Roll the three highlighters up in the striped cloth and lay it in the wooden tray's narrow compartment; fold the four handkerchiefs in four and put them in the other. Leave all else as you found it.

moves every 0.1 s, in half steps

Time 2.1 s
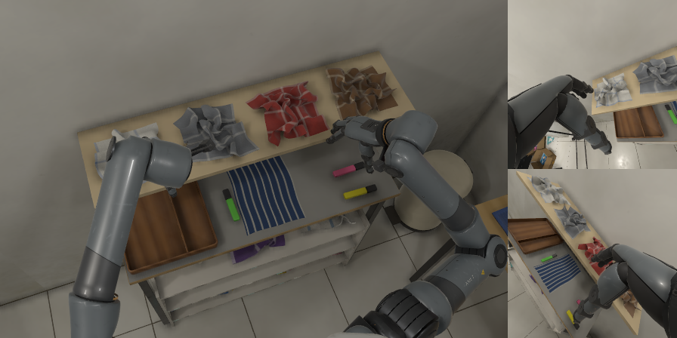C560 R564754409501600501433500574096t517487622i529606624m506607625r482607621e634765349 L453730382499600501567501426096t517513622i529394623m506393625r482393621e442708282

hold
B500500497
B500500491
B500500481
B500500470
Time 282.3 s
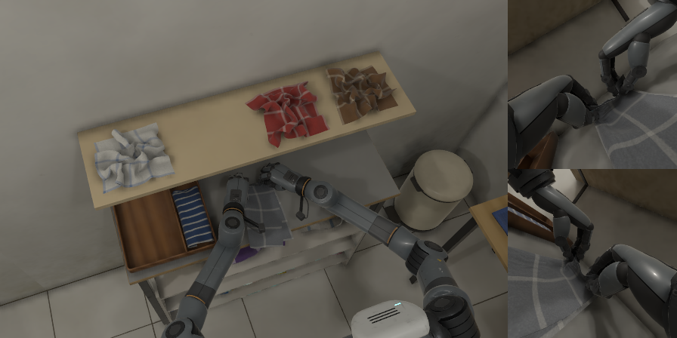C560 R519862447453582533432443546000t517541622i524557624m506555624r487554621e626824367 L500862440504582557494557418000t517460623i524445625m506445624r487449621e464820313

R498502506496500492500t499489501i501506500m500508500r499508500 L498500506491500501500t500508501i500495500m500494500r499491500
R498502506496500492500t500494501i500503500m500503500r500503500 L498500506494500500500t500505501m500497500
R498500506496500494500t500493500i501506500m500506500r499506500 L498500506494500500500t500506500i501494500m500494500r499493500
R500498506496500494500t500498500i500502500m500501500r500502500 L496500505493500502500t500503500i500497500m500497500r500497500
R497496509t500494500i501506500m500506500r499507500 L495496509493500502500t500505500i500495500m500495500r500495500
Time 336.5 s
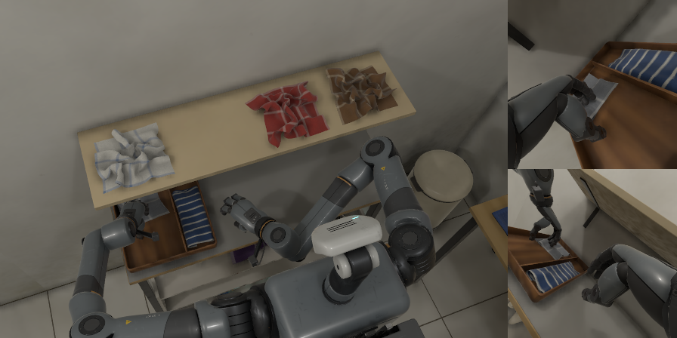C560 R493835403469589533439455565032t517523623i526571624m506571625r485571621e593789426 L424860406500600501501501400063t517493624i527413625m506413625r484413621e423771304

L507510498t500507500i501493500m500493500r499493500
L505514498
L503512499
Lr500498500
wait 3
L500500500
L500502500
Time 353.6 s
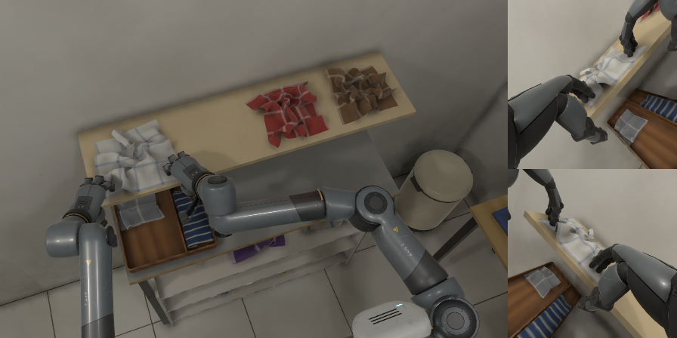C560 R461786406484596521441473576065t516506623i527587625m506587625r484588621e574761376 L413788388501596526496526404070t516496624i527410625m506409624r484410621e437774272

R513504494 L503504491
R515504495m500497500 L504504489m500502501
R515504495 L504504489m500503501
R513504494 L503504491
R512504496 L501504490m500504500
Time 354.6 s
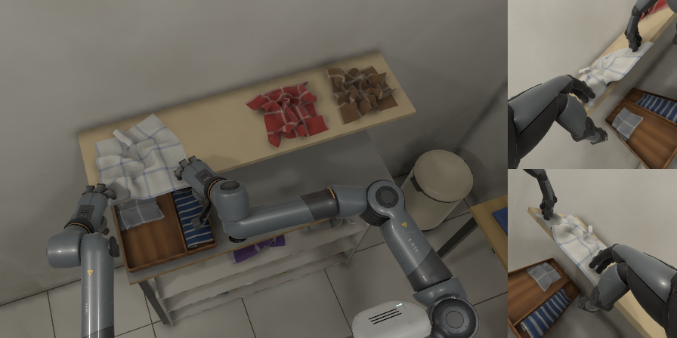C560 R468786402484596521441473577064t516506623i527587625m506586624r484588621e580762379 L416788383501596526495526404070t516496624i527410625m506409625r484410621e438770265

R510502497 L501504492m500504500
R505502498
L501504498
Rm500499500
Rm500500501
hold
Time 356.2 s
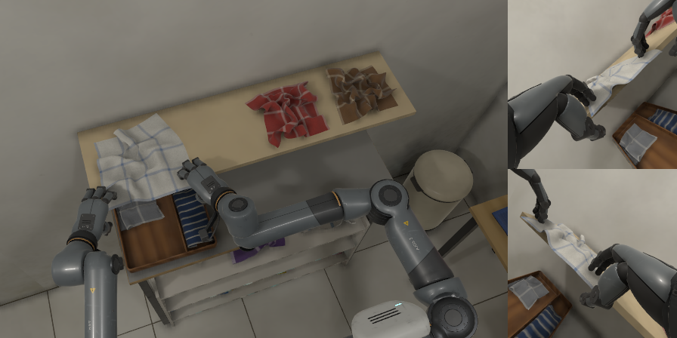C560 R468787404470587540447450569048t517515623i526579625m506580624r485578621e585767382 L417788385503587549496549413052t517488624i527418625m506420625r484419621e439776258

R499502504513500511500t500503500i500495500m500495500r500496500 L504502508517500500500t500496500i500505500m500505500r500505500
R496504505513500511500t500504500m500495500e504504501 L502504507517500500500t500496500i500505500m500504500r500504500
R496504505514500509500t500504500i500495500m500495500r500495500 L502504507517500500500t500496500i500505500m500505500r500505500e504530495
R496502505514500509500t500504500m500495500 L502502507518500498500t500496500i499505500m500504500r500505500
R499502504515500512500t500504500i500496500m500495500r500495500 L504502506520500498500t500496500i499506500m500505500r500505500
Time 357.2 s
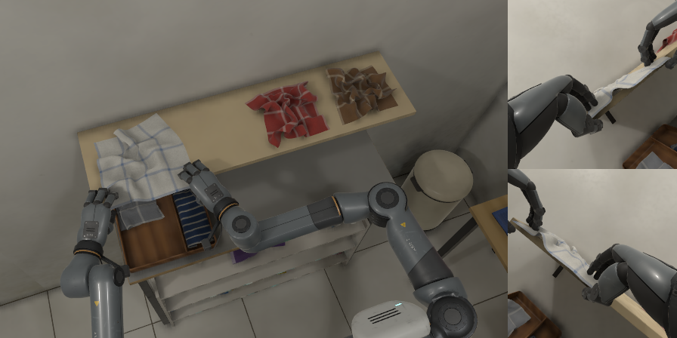C560 R466788407457570557458429556025t517526623i525568625m506568624r485569621e586772383 L418789389504570571497571430028t517476624i525432625m506432625r485431621e441792256

R500498500502500501500t500508498i500495499m500497499 Lt501491498i500505498m500503499
R500498500t500499500i500501500m500500501 Lt500499500i500499500m500500501
Rm500501500 Li500498501m500499501
hold
hold
R500498506 L501498504502500501500
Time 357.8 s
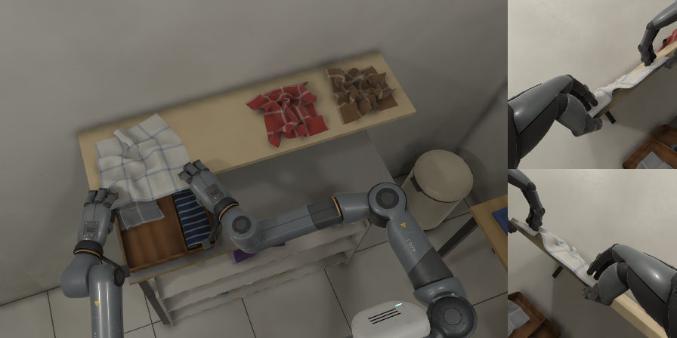C560 R466787407457570557458428555025t517526623i525568624m506568624r485569621e586772383 L418789389504570571497571430026t517474623i525432625m506432625r486432621e441791256

R498498512499498502500t500501500i500499500m500498500r500498500 L499496510i500501500m500501500r500501500
R497498508t500504500i500498500m500499500r500494500 L499496508t500496499i500504499m500502499
R499498502t500501500r500497500 Lt500498500i500503500m500503500r500502500
R501496498t500501500r500496500 L501496498t500496499i500503499m500501499r501506500
R501494496498500499500t500506499i500496499m500498500r500497500 L499494496t501492498i500504499m500502499
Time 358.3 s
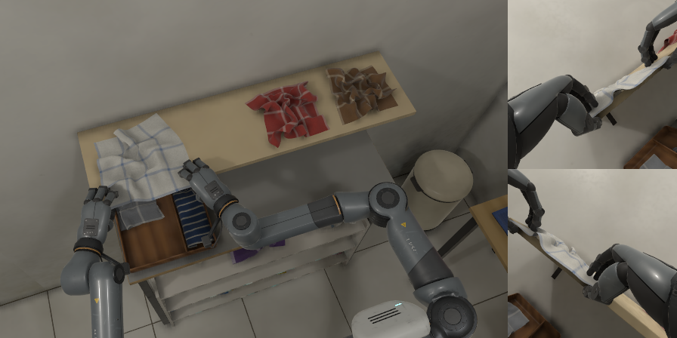C560 R466787408456570557458428555022t517528623i525566624m506567624r486564621e587772383 L418788390504570572497572430021t517472623i525435625m506434625r486434621e441791257

Rt500499500i500500501m500499500r500499500 L499496497497500501500t500501500i500501500m500501500r500502500
R503496499499500497500t500504500i500498500m500499500r500498500 L501496498t500498500i500502500m500502500r500503500
R503496499t500498501m500499500r500501500 L501496498498500499500t499504502i500499501m500500501r500499500
R503494499499500497500m500500501r500497500 L501496498498500499500t500501500r500502500
Rt500506499i500495499m500498500r500497500 L501496498498500499500t500494499i500504499m500502500r500503500
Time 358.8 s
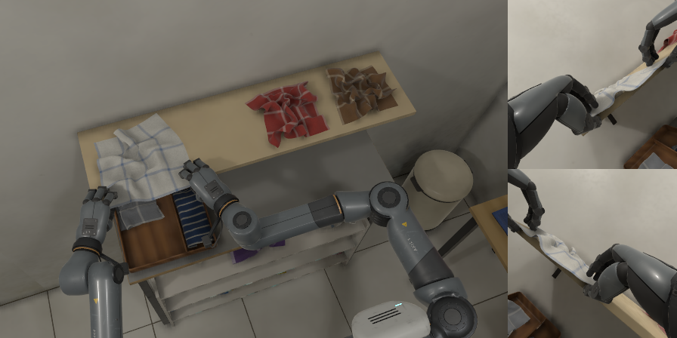C560 R466786408457571556456430556018t517530623i525564624m506566624r486562621e587771383 L418787389503571570496571429018t517471623i525437625m506435625r486438621e440790257

R503496499498500499500t500504500i500496500m500496500r500498500 L501496498497500501500t500496500i500504500m500505500r500502500
R503498499496500499500m500495500 L501498498497500501500t500497500i500502500m500501500r500503500
Rt500501500i500501500m500499500r500498500 L501498496498500499500t501494498i500504499m500502499r500503500
R501498498t500508498i500496499m500497499r500496500 L501498496498500499500t500498501i500502500m500503500r500501500
R501496496498500499500t500502500i500497500m500496500r500498500 L501496498t500498500i500502500m500502500r500503500
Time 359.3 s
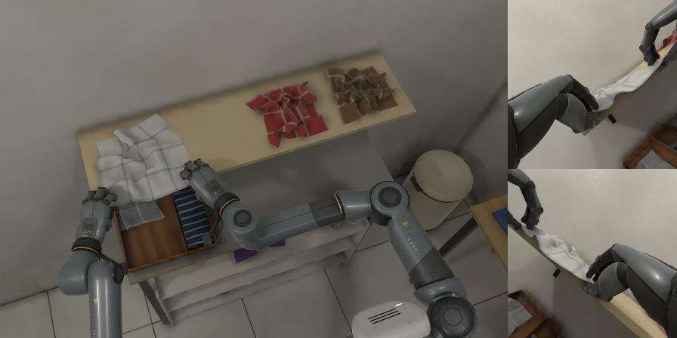C560 R466785407458573554456431558009t517536623i525560624m506562624r486558621e587770383 L418786389503572569497569428006t518463622i524442624m506439624r486442621e440789256

Rt500501500i500499500m500499500r500498500 L501496498498500499500t499504502i500499501r500501500
R503498499t500497502i500501501m500499501r500497500 L501496498t500497500i500504500m500505500r500503500
R503498499499500497500t500502501i500497501m500495500r501494500 L501498498497500501500r500505500
Rm500495500r501494500 L501498498t500495500i500505500m500505500r500505500
R501498496t500506500i499494500m500494500r501494499 L501498498t500496500i500505500m500505500r501506500
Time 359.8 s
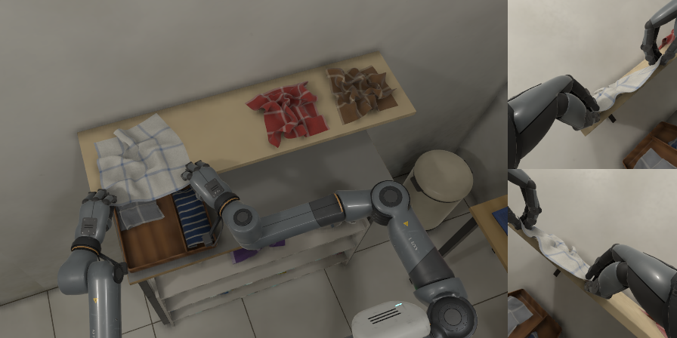C560 R467784407459574553455433559002t517538624i524556625m506556625r487552622e587770383 L418786388503574568496568426000t517462623i524445625m506445625r487447621e440787256

R501500496498500499500t500505500i499493500m500495500r500495499 L501498498498500499500t500496500i500505500m500505500r500505500
Rt500506500i499493499m500494500 L501500498t500495500i499506499m500505500
Rt500508499m500493499 Lm500505500
Rt500510497m500496498 Lm500502500
Rt501519494i499490497m500493497 Lt501488496i499508497m500504498
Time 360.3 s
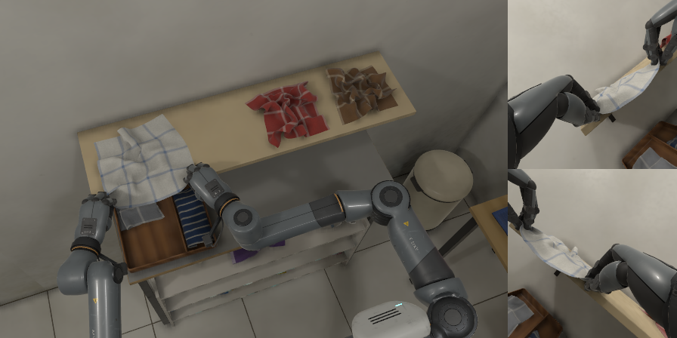C560 R467784406459574553455433559000t517538625i524552625m506553626r487547621e587770383 L418785388503574567497567426000t516461625i524448625m506449626r487452621e440787256

Rt503526490i499486494m500491495 Lt502480493i499512496m500506497
Rt503527490i499485494 Lt503476490i499515494m500508496
hold
hold
hold
hold
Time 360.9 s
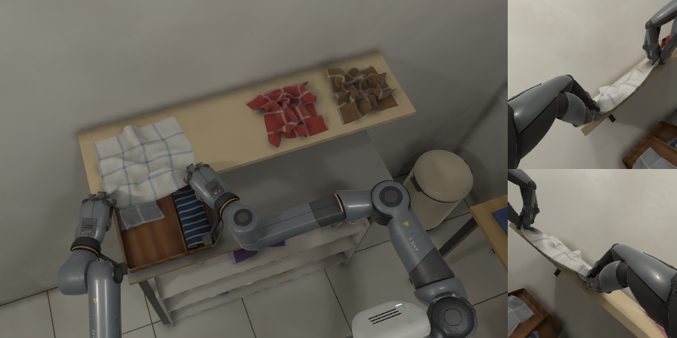C560 R467784406459574553455433559000t516541625i524552625m506553626r487547621e587770383 L418785388503574567497567426000t516460624i524449625m506450625r487452621e440787256

R503488497502502501500 L501488496502500501500
R506474494503502503500 L503472492
R512456489e509480503 L507456487504500499500
R515444486503500503500e508468501 L507444486
R515438486 L507440486504500499500
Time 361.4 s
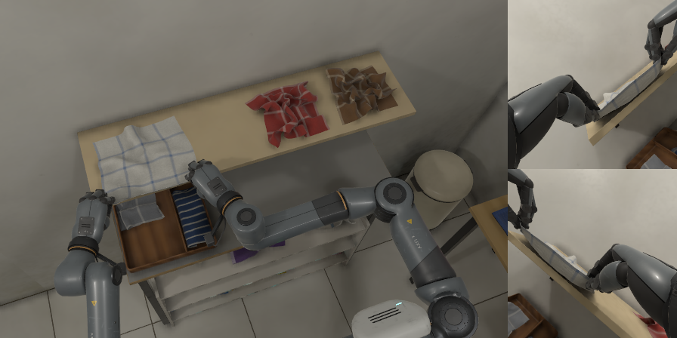C560 R469776404458572555457431558000t516541625i524552625m506553626r487547621e589765383 L419777386503572569497569428000t516460624i524449625m506450625r487452621e440785254

R514440490504500501500 L508440488
R513438492 L508438490502500501500
R515440493502500501500 L510438489502500501500e499474497
R515438493 L514438490e499474496
R516438491 L514440490503500499500e498476499
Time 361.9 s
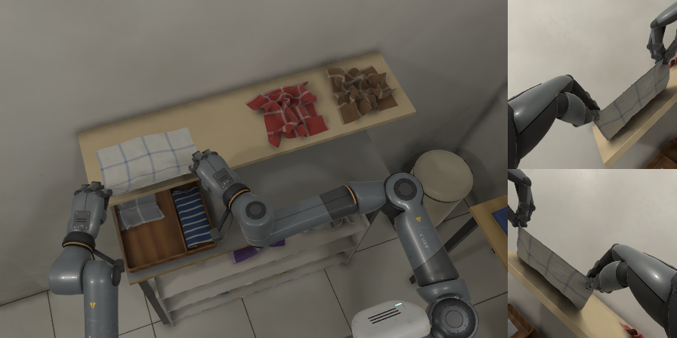C560 R473759402457571556457429556000t516541625i524551625m506553626r487547621e591758383 L421760383503571570497570429000t516460624i524449625m506450625r487452621e440779254

R513440492502500501500e510470497 L513438492
R513440494501498503500e511466498 L513438494502500501500
R515438495 L515438493
R515440495 L515442493
R513438494502498501500 L515438495502500501500
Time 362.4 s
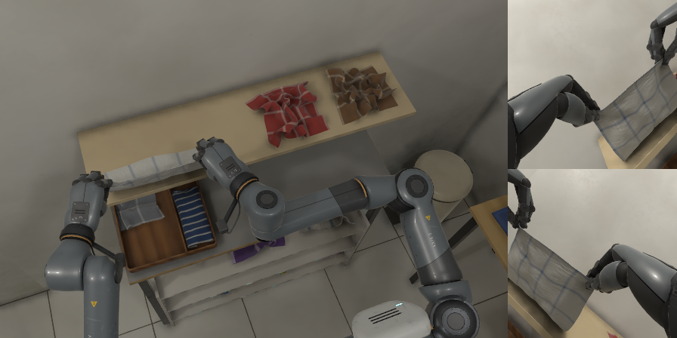C560 R477742400456570556457429555000t516541625i524551625m506553626r487547621e593751382 L425743381503570571497571430000t516460624i524449625m506450625r487452621e440771255

R513440494 L513438492
R515438495e510466491 L515438493
R515440495500498500500 L515442493
R512450496 L515450495
R508466496 L510464497
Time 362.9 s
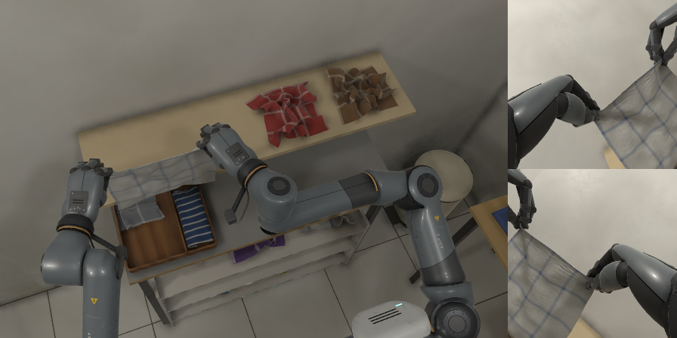C560 R480727398455570556456428554000t516541625i524551625m506553626r487547621e595744380 L429728379503570572497572430000t516460624i524449625m506450625r487452621e440763256

R503484499 L502484501
R500496500 L500496500
L500500500503500499500
hold
hold
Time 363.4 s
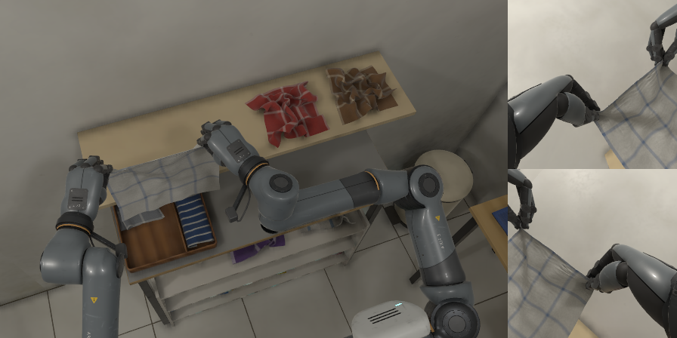C560 R480725398455570556456428554000t516541625i524551625m506553626r487547621e595743380 L429725379503569572497572431000t516460624i524449625m506450625r487452621e441762257

hold
hold
hold
hold
hold
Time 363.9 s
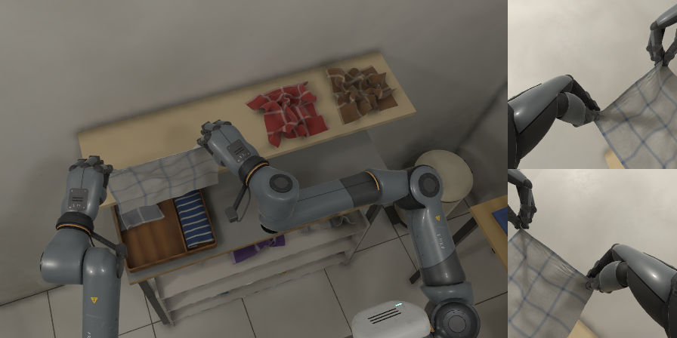C560 R480725398455570556456428554000t516541625i524551625m506553626r487547621e595743380 L429726379503569572497572431000t516460624i524449625m506450625r487452621e441762257

hold
hold
hold
hold
hold
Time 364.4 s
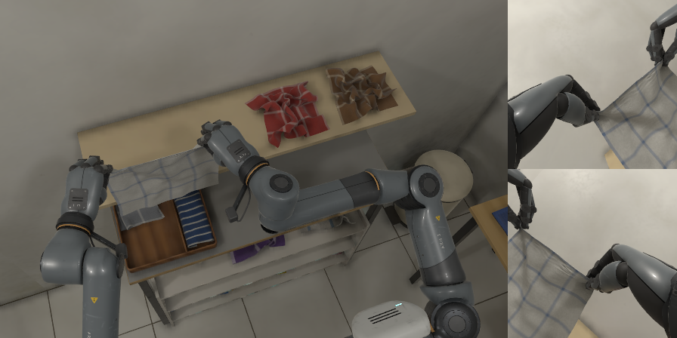C560 R480725398455570556456428554000t516541625i524551625m506553626r487547621e595743380 L429726379503569572497572431000t516460624i524449625m506450625r487452621e441762257

hold
hold
hold
hold
hold
